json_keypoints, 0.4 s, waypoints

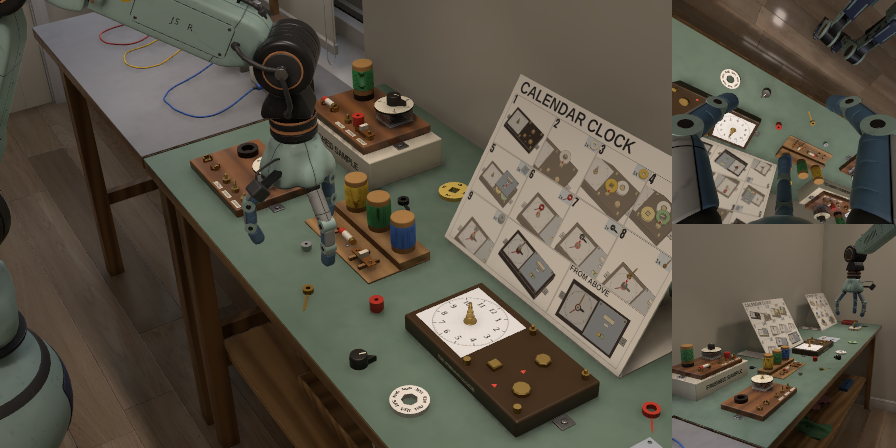R 365 -239 238, 0 0 -100, 0 100 0, 107, tips 0 -64 147, 52 30 147, -52 30 147. Camera -102 -1228 979, 38 74 -56, 87 -50 -6
{"arm": {"points": [364.8, -238.7, 358.3, 364.6, -302.1, 238.2, 364.6, -175.0, 238.4], "thumb": [0.0, -64.2, 146.6], "index": [52.0, 30.3, 146.7], "middle": [-52.0, 30.3, 146.7]}}

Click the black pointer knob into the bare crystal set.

{"arm": {"points": [381.9, -248.5, 308.3, 381.9, -297.0, 188.3, 381.9, -200.0, 188.3], "thumb": [0.0, -52.2, 146.4], "index": [35.8, 20.7, 146.5], "middle": [-35.8, 20.7, 146.5]}}
